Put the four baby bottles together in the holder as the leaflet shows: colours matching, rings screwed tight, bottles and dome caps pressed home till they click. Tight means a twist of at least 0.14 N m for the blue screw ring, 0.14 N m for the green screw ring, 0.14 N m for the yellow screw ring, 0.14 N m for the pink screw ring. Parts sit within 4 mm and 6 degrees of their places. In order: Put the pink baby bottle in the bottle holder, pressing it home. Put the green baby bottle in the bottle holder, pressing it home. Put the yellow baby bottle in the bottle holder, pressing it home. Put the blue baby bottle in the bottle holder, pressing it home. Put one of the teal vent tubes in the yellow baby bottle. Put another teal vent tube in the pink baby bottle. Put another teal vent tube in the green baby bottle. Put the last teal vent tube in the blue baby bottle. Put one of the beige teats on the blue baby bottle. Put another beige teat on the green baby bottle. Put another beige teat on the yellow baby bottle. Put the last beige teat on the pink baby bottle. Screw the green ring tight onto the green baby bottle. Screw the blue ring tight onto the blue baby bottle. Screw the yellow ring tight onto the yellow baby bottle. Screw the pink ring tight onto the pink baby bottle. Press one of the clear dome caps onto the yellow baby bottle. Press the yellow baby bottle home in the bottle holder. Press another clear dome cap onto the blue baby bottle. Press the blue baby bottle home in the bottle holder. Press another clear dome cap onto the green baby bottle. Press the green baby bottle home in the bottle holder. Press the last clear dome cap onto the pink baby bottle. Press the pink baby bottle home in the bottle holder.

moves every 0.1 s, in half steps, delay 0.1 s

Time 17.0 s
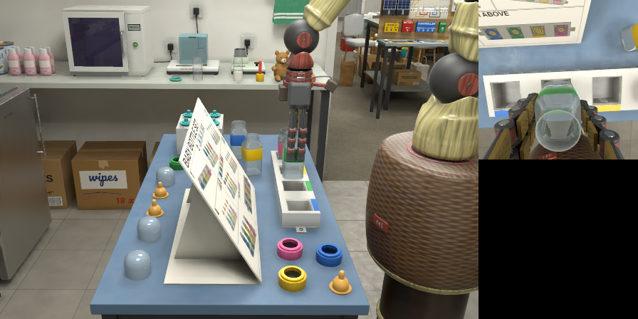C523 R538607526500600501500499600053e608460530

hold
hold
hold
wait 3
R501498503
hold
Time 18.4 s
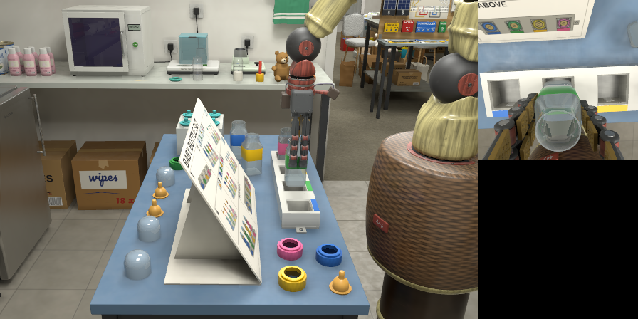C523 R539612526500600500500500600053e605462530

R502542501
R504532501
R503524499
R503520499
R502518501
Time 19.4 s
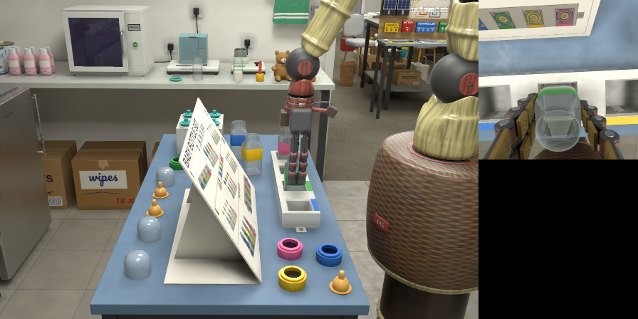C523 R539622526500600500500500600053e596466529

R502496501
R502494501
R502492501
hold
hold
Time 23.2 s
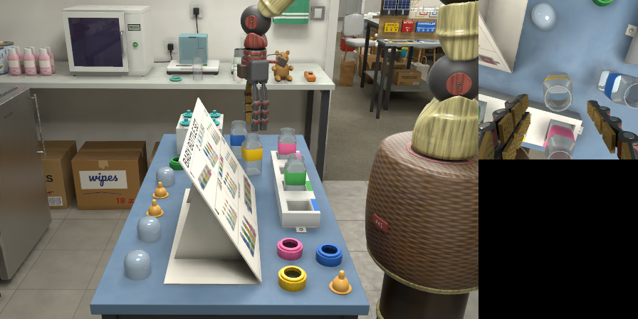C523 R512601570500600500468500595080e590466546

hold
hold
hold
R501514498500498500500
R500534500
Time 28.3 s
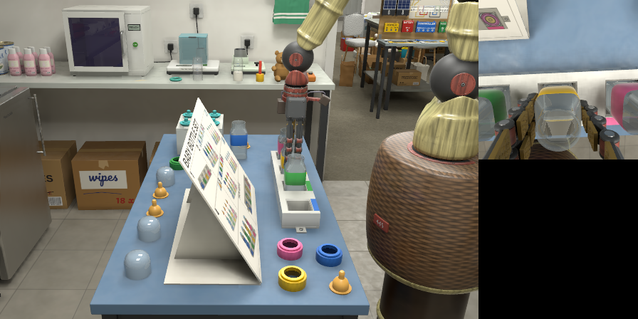C523 R539622552499600500500500600053e596467540

R504496501
R504494501
R504492501
hold
hold
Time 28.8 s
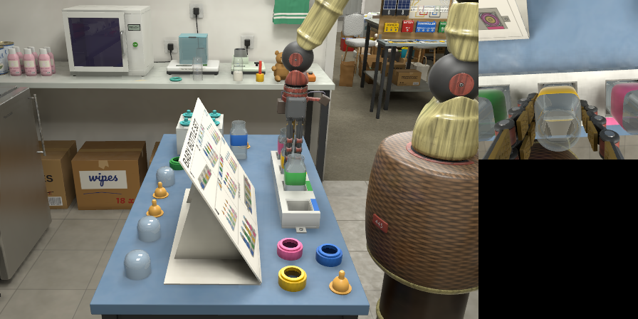C523 R539622552499600500500500600053e597466540

R504494501501500498513
R504496501
R504498501
hold
hold
hold
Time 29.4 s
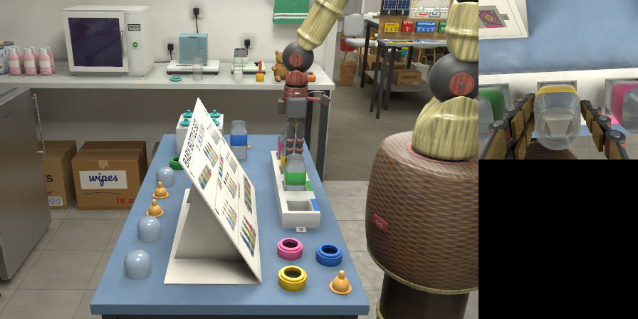C523 R539622553500600500500500600065e596466540

hold
hold
hold
R503476499
R501452498500500500514
R500418500
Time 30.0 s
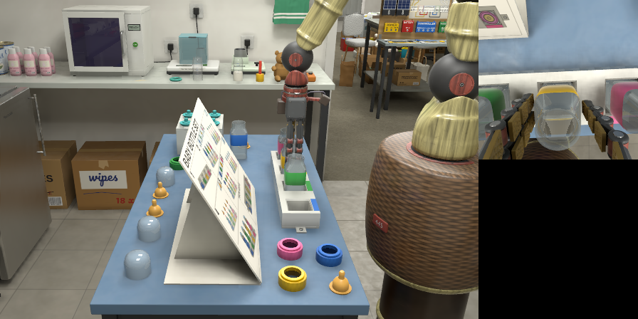C523 R539621552500600500500500600066e597466540

R502398501
R496384509500498500500
R486388520
R469412542500496500500
R451444563
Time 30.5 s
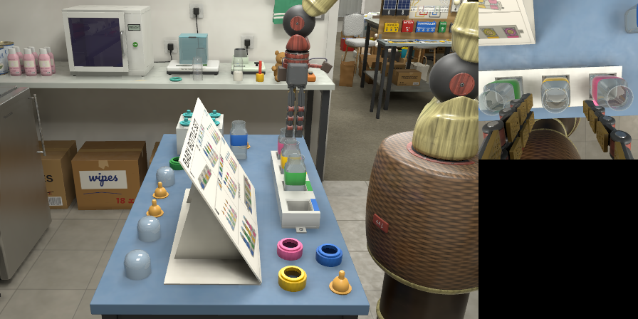C523 R538597554499600500499500600073e613458536

R437480583498496499500
R431506593499496497500
R430518597501496498500
R430516597502496501500
R434514595503496502500
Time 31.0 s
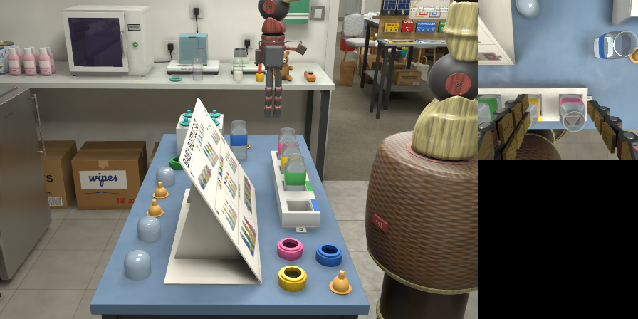C523 R522592573501600499495501600080e601461544

R435516594503496502500
R437520588503496502500
R442522579502496501500
R457526558
R476526534503498502500
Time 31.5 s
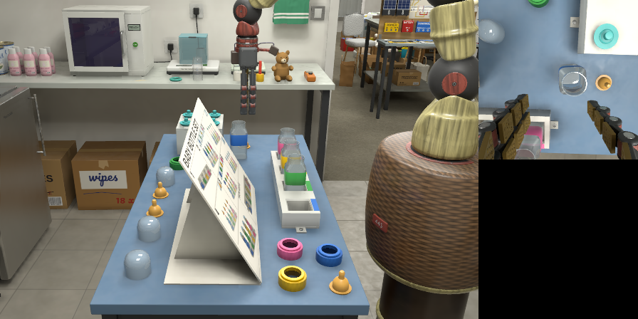C523 R506597596501600499492501600080e584471557

R493516514
hold
hold
hold
hold
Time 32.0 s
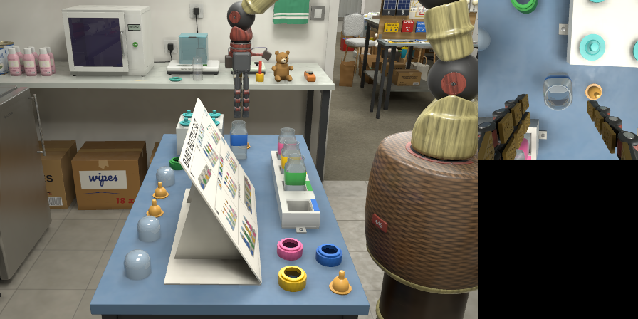C523 R502601601500600500491500600080e580474560

R498514499
R497534498
R499560497
R500574500
R503574499
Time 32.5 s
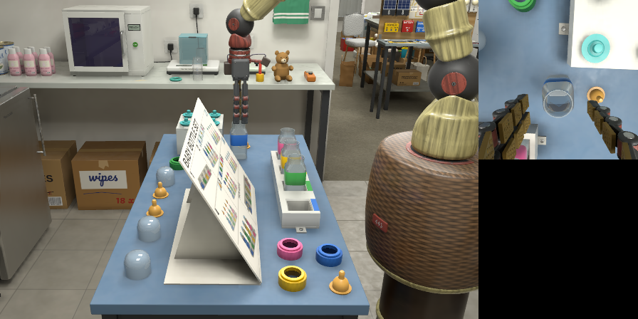C523 R501608601500600500491500600080e577477562

R503560499499502502460
R504542498
R504528498
R504512498
hold
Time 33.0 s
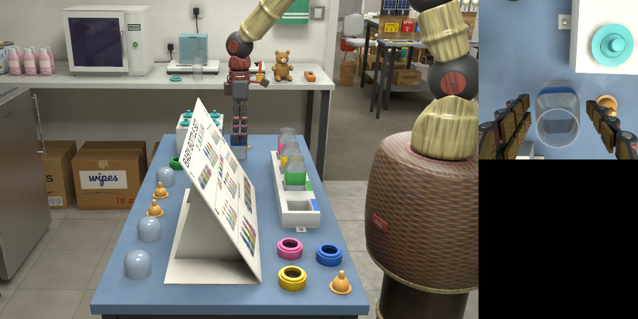C523 R501623601500600499492501600074e571483565

hold
hold
R503498499
hold
hold
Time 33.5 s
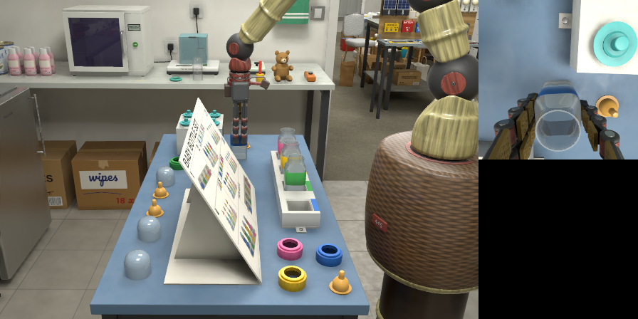C523 R502623601500600499492501600053e571484565

R502478497
R504458491
R514438466
R526432438
R533432414
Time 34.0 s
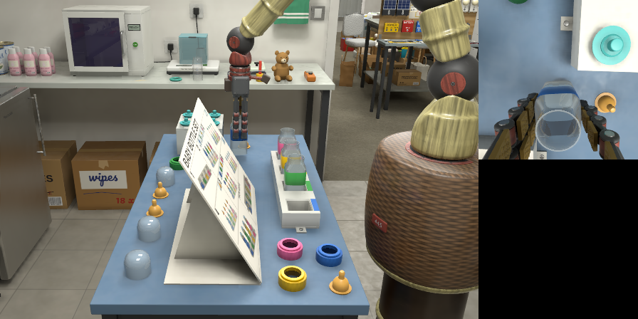C523 R502617598500600500492500600053e574480562

R537438404500502500500
R539448398
R539452398498504499500
R539454395
R539454395
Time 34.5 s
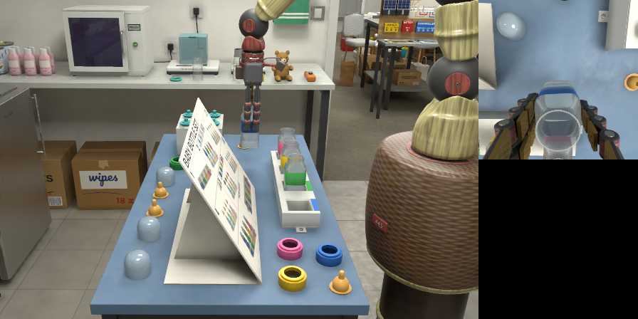C523 R511603575499600501493499600053e588468548

R540454394497502498500
R543456393
R543456393498502499500
R540456394498502499500
R540456394
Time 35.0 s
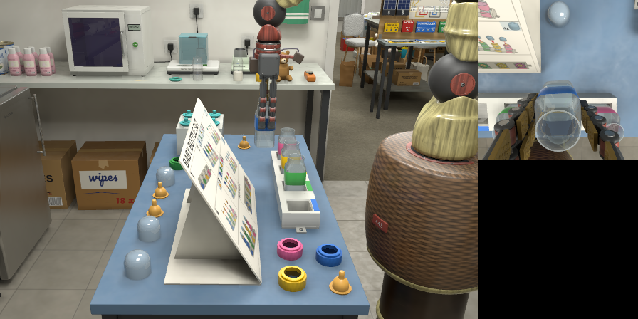C523 R520593549499600501495499600053e603460536

R540458394497502498500
R541464392
R542472390497504501500
R542492390
R540512394
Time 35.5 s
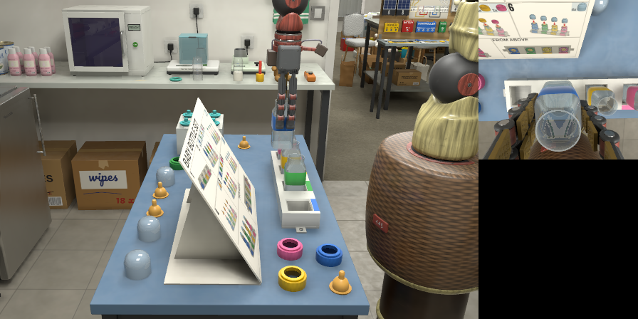C523 R530584523499600501497499600053e617456530

R536544406497502498500
R529570423
R521590449497502498500
R513592470
R506576487497502501500e443520480
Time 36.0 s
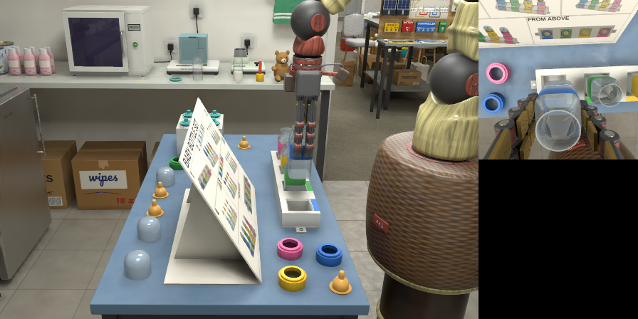C523 R538596501500600501499499600053e613458524

R504552498e457514485
R503526502e474508492
Re488506496
hold
hold
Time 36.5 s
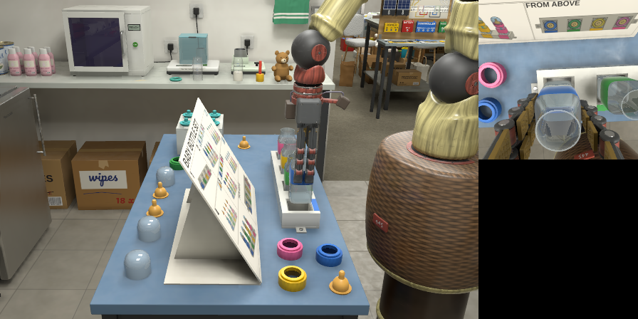C523 R539609500500600500500500600053e605461521

hold
hold
hold
R499498504
hold
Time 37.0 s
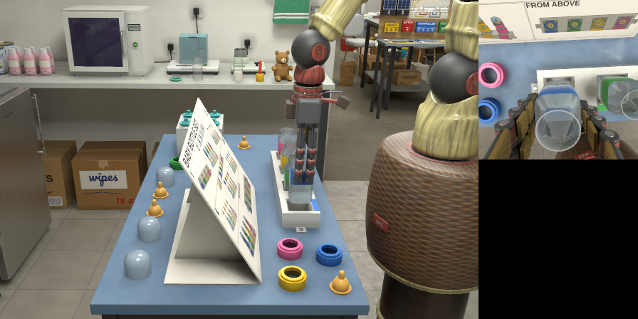C523 R539608500500600500500500600053e605461521

hold
hold
R503514502
R504534505
R504550505
R502550504
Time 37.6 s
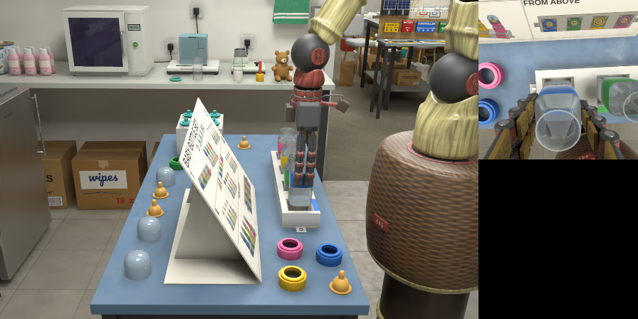C523 R539612500500600500500500600053e603463521

R502540501
R503530502
R503522502
R503520502
R503516502
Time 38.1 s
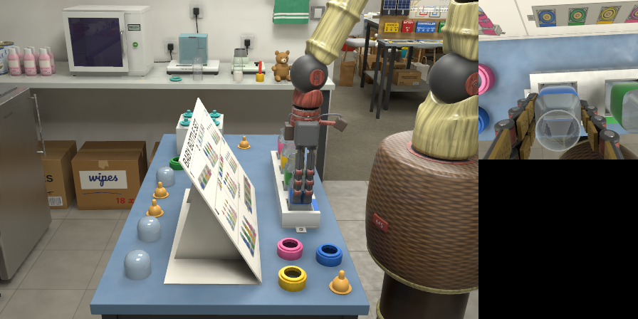C523 R539622500500600500500500600053e596467518

hold
R503516502
hold
hold
R503510502
R503504502
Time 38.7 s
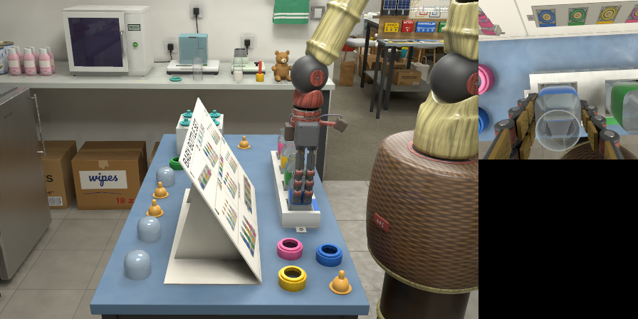C523 R539622500499600500500500600053e595467518

R503500502
R503496502
R503494502
R503492502
hold
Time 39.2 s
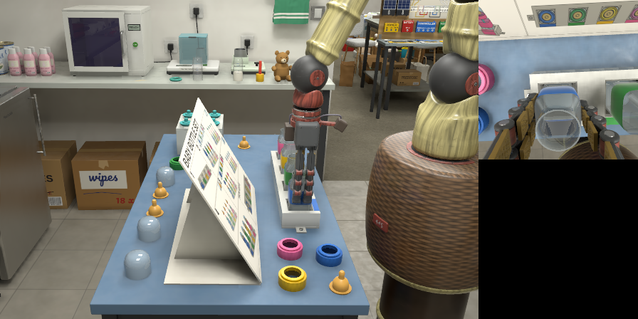C523 R539622500499600500500500600053e596467519

hold
R502494501500500500513
R502496501
hold
hold
hold
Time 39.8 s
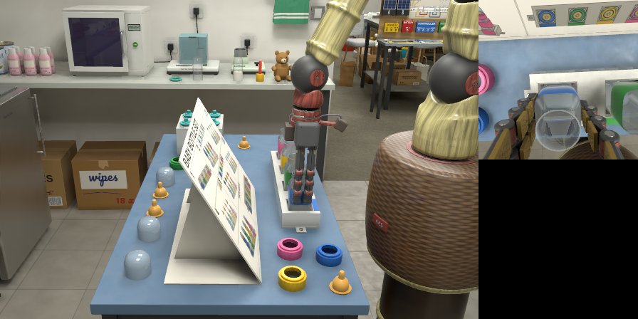C523 R539622500499600500500500600054e596467519

hold
hold
hold
hold
R502478504
R502456504
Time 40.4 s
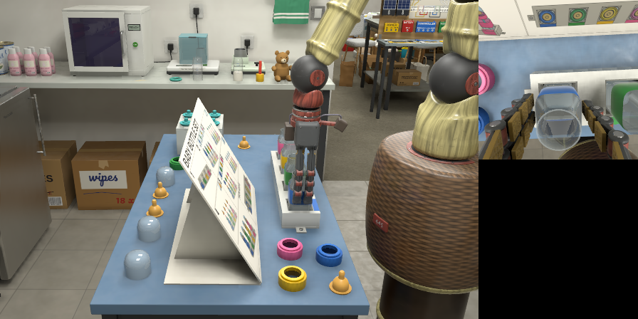C523 R539622500500600500500500600066e596467518

R501422503
R501402503500502500470
R496388509500506500500
R491390520499508497500
R479406544499510497500
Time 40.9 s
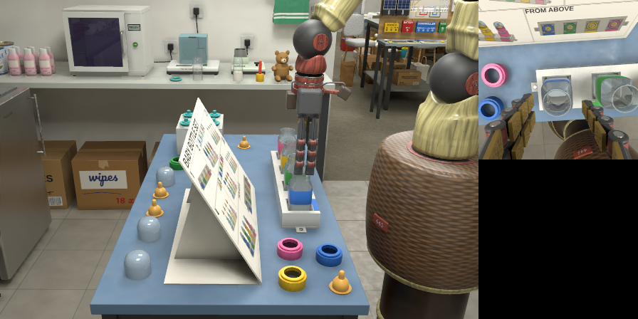C523 R539601501499600500502500600066e609459523

R466430566501512498500
R456464588501512498500
R449490601501512498500
R447506607503512499500
R448508610502512501500
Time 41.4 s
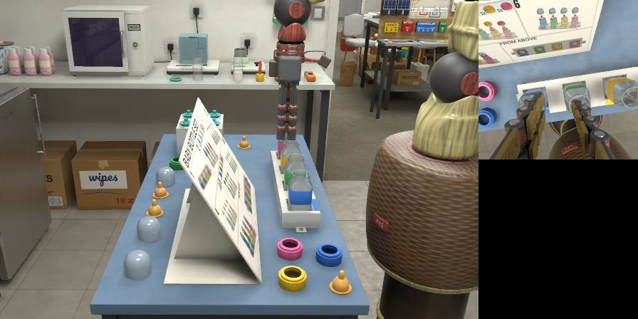C523 R529590519501600499512501599036e612457528

R449506608502512501500
R449506608502512501500
R447506607503512502500
R447508607503512502500
R450506607503512502500
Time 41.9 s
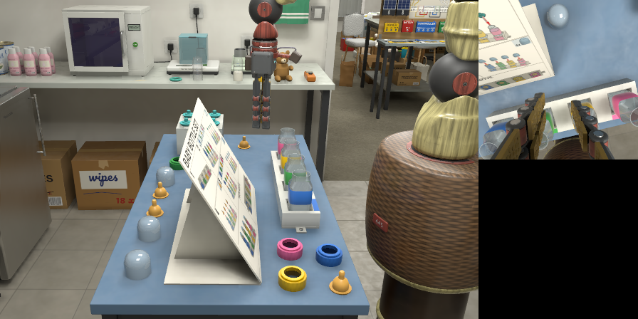C523 R516592545500600499522501598036e601460535

R450506607503512499500
R450506607503512499500
R449508606503512502500
R449508606503512502500
R450506604503514502500
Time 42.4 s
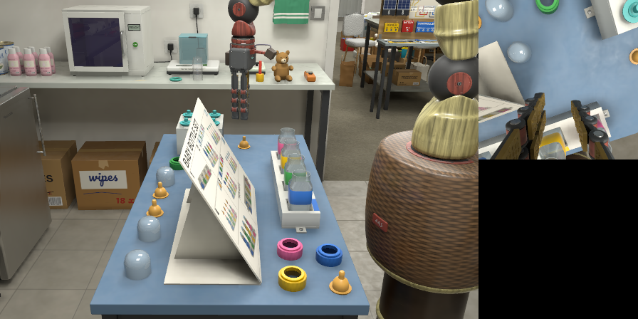C523 R503594572500600499532501595036e587466545

R450506604502512501500
R450506604502512501500
R450506604502512501500
R451508602502512501500
R454510597503512502500
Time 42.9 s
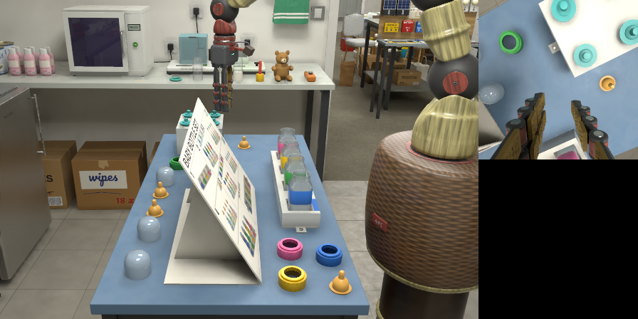C523 R489596597501600499542501591036e574475558

R460514586503510502500
R472518561503508502500
R485520536502504501500
R495514514
hold
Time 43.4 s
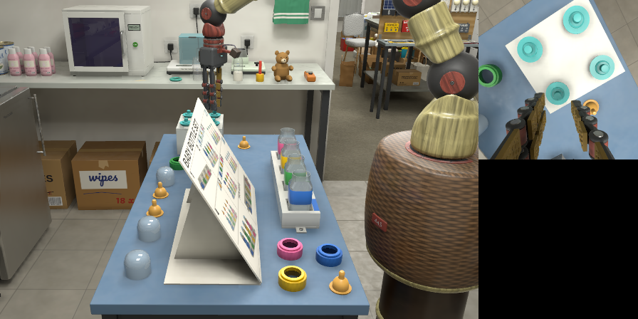C523 R481601614501600499548500588036e565486569

hold
hold
hold
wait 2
R504496498
R505496496
